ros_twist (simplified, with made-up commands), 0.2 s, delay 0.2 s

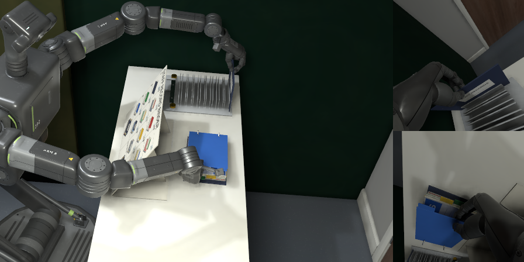R 617 111 66, 7 94 -33, -8 -33 -94, 0, tips 14 39 124, 23 50 125, 7 52 125, -10 43 56, -22 42 51. L 629 593 152, -1 7 -100, -98 -22 0, 0, tips 15 -41 124, 24 -54 125, 6 -54 125, -10 -40 62, -21 -40 57. Base. Camera 795 -1130 1383, -12 72 -68, 97 24 9

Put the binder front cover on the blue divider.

right_twist: {linear: {x: 0.000, y: 0.000, z: 0.000}, angular: {x: 0.00, y: 0.00, z: 0.00}}
right_gripper: {position: 0.000}
right_thumb: {thumb_x: 0.000, thumb_y: 0.000, thumb_z: 0.000}
right_index: {index_x: 0.000, index_y: 0.000, index_z: 0.000}
right_middle: {middle_x: 0.000, middle_y: 0.000, middle_z: 0.000}
right_ring: {ring_x: 0.000, ring_y: 0.000, ring_z: 0.000}
right_little: {little_x: 0.000, little_y: 0.000, little_z: 0.000}
left_twist: {linear: {x: -0.002, y: -0.001, z: 0.114}, angular: {x: 0.00, y: 0.00, z: 0.00}}
left_gripper: {position: 0.000}
left_thumb: {thumb_x: 0.000, thumb_y: 0.000, thumb_z: 0.000}
left_index: {index_x: 0.000, index_y: 0.000, index_z: 0.000}
left_middle: {middle_x: 0.000, middle_y: 0.000, middle_z: 0.000}
left_ring: {ring_x: 0.000, ring_y: -0.002, ring_z: -0.008}
left_little: {little_x: -0.002, little_y: 0.000, little_z: -0.005}
cmd_vel: {linear: {x: 0.000, y: 0.000}, angular: {z: 0.00}}
